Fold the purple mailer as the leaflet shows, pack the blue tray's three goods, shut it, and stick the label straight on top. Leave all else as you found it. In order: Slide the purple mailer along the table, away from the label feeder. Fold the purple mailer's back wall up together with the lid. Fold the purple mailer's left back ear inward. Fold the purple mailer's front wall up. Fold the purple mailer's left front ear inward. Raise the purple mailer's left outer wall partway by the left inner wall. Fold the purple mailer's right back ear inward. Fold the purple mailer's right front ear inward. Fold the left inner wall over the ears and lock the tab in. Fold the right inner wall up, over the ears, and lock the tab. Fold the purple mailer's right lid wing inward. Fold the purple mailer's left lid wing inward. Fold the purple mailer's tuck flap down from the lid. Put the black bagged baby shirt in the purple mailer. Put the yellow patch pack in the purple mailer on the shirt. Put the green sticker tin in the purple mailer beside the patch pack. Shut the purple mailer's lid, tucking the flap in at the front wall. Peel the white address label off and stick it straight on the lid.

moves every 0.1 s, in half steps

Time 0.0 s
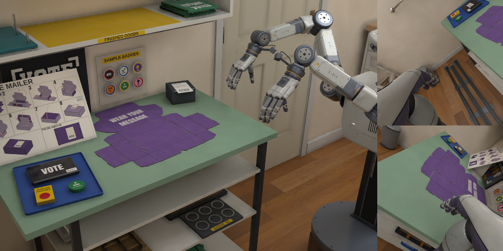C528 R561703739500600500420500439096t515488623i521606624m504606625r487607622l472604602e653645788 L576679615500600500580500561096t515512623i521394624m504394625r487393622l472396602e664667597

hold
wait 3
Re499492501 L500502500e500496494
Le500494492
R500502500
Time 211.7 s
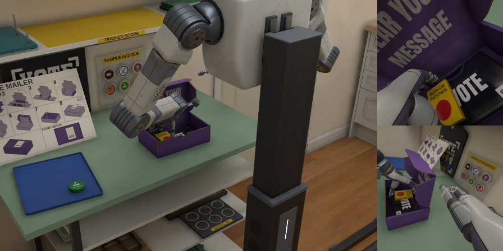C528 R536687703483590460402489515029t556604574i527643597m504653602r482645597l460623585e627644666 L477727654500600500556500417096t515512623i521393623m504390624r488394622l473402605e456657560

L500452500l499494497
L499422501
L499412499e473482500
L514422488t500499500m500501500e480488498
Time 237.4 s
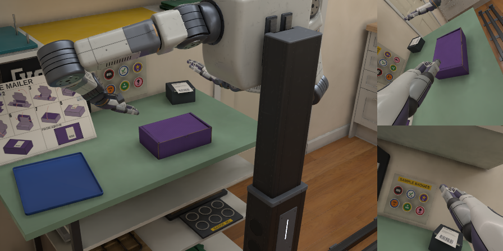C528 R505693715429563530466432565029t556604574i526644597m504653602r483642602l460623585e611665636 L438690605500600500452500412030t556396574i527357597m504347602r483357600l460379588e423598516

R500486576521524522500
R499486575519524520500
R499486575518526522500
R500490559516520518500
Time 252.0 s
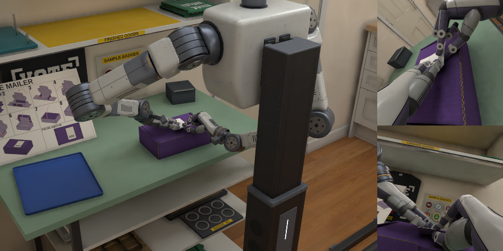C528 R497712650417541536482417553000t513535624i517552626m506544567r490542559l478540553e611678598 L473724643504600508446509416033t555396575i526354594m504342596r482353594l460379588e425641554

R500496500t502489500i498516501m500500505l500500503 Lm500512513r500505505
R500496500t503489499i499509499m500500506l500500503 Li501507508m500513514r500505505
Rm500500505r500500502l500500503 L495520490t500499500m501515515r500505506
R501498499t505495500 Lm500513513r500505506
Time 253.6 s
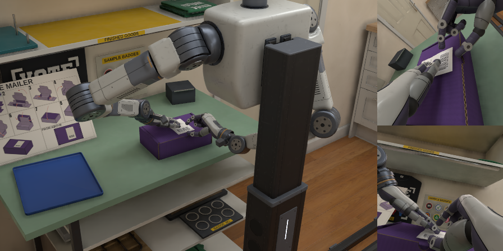C528 R500710645416541536482417552013t518525624i516562625m506544574r490540566l479539560e614676594 L474723643505599510446511417030t555396574i527358598m505346601r483356599l461381590e425641554

Lr498503503
Rt498504500 Lm498518516r499506506
Rt499502500 Lm498518517r499503502
Lr499502502
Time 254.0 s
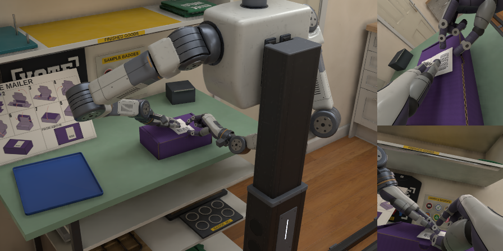C528 R501710645416541536482417553007t515531624i516562625m506544574r490540566l479539560e615676594 L474723643505599510446511417029t555396574i527358598m504346601r482356599l460379588e425641554

Ll500498497
hold
R496502504 Lm499519517r499502502
Li499503504
R496502504
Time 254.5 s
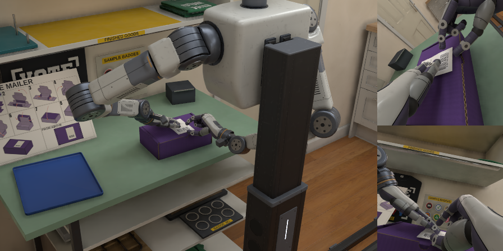C528 R500711645416541536482417553007t515531624i516562625m506544574r490540566l479539560e615676594 L474723643505599510446511417030t555396574i527357598m504346601r482356598l461380588e425641554

Li499503503
Li500502503m499520518r500501501
R497502503
R499500501t500495500i500505500 Li500502502
R514490488t500483500i500517500 Li499505505
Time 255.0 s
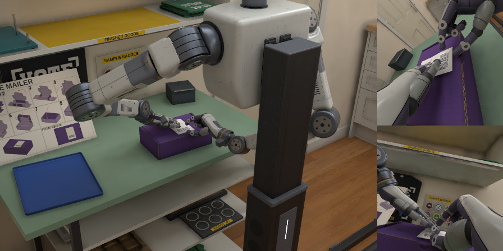C528 R500711645417542536482417553007t515531624i516562625m506544574r490540566l479539560e614676594 L474723643505599510446511417030t555396574i527357598m505346601r482356598l461380588e425641554

R534478477t500478500i500522500 L491522492i499506506
R564466496 L496502496i500501501m498521518
R582458532 L500480497i500500499
R592454554 L500464500r500499499
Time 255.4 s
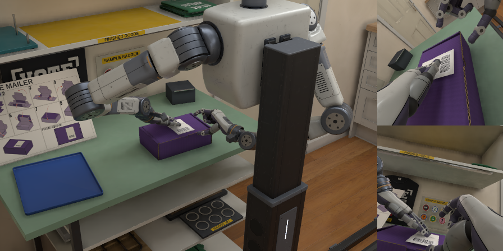C528 R512704645417542536481417553040t515509625i516584625m506544574r490540566l479539560e626670592 L474721643504600508446509417025t555396574i526361602m503352608r482357599l461380588e424641554

R593454558 L500458497i501496495m500516512
R594454557 L510470474m500506505
R592454554 L528488449m501495496
R561468534 L538504432499502501500i500496495m501483487
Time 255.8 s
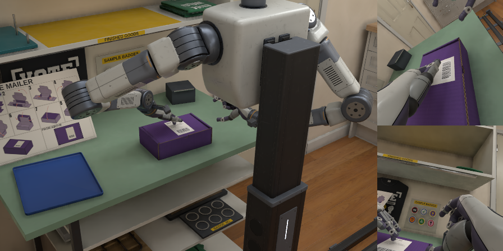C528 R531695657416542536481417553041t515508624i516585625m506544574r490540566l479539560e643661599 L477715638502600503446504416019t555396574i527360601m503364617r482356598l461379588e424639550

L538510435m501485487
R501500501 L524522457m501489489
L509534481
L500536494m500497497
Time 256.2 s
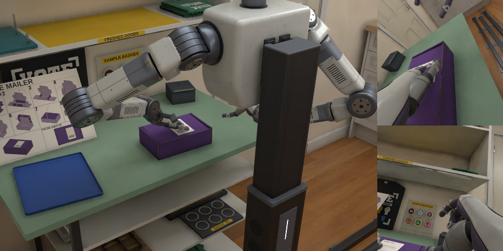C528 R534693658416542536481417553041t515508624i516585625m506544574r490540566l479539560e646659600 L482718629502600503445504417027t555396574i526359600m504349604r482356598l461379588e425642544

L498532496
L500528494
L497530492m500501501
L497526492m500501501r501500500
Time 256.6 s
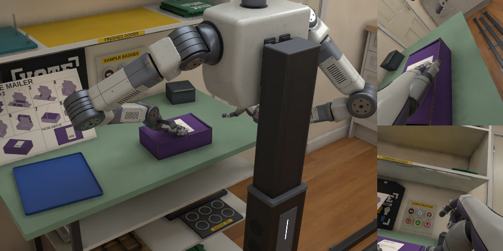C528 R534693658416542536481417553041t515508624i516585625m506544574r490540566l479539560e645659599 L482723629503600505445506417031t555396574i526357598m504343598r482355597l461379588e426643543

L498518496i501499498m501503503
L499496501i502500499m501505506r501502503
L503472506i502504503r501503504
L502454507i502500499m501505506
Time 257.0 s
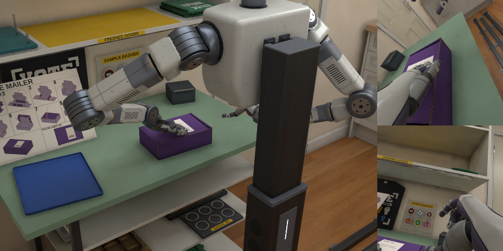C528 R534693658417542536481417553041t515508624i516585625m506544574r490540566l479539560e645659599 L482723628503600506445507417031t555396574i526357598m504344598r482354596l461379588e426642543

L499446501i500500499m500504504r500501500
L470450483i500497495m500500501r500500499
L440458462m500499499r500499499e473432459
L420462448i500497496
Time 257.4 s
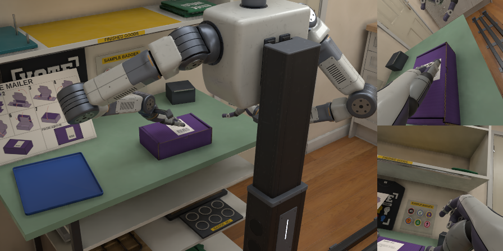C528 R534693658416542536482417553041t515508624i516585625m506544574r490540566l479539560e645659599 L477712626502600503445504417028t555396574i527359601m505346602r483355597l461379588e422634539

L416466444497498500500
L420470443497496500500
L418474441497494500500m500501500
L418476441496494502500
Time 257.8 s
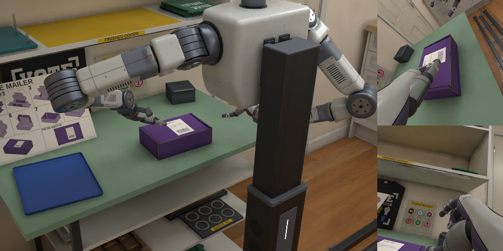C528 R534693658416542536481417553041t515508624i516585625m506544574r490540566l479539560e646659599 L460705614501600502447503415026t555396574i527359601m505350607r483355598l461379588e421620525

L417478440496494502500m500496495
L417478440497494503500
L423478442499494501500
L446484461
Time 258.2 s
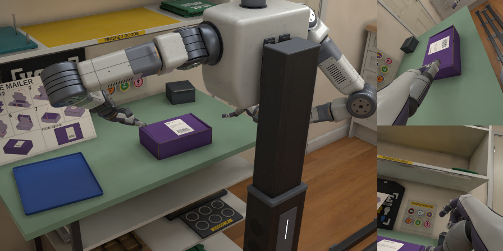C528 R534693658416542536481417553041t515508624i516585625m506544574r490540566l479539560e646659599 L445701603500600501450501413026t555396574i527359601m505350606r483355598l461379588e424610512

hold
Lm500501500
Lm500497496
hold
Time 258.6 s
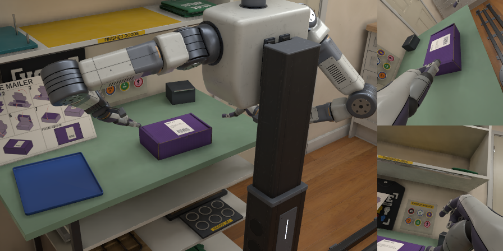C528 R534693658417542536481417553041t515508624i516585625m506544574r490540566l479539560e646659599 L440700600500600501451501413026t555396574i527359601m505351608r483355598l461379588e425608511

hold
hold
R503500497
R504500498 L500500500
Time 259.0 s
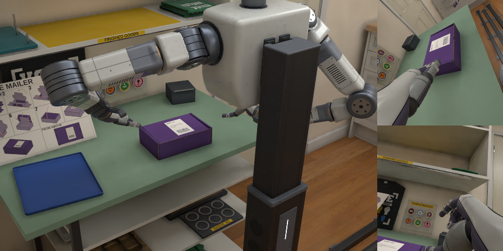C528 R534693658417542536481417553041t515508624i516585625m506544574r490540566l479539560e646659599 L440700600500600500451500413026t555396574i527359601m505350606r483355598l461379588e425608511

hold
hold
hold
hold
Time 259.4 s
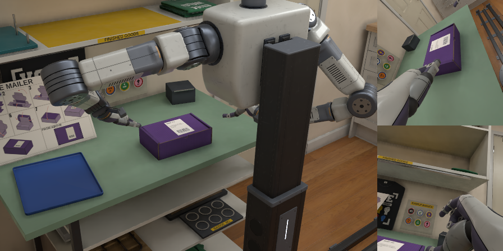C528 R534693658417542536481417553041t515508624i516585625m506544574r490540566l479539560e646659599 L440700600500600500451500413026t555396574i527359601m505350606r483355598l461379588e425608511

hold
hold
hold
hold
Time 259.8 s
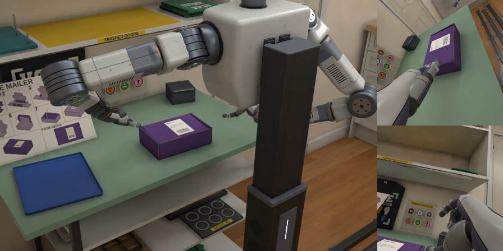C528 R534693658417542536481417553041t515508624i516585625m506544574r490540566l479539560e646659599 L440700600500600500451500413026t555396574i527359601m505350606r483355598l461379588e425608511

done
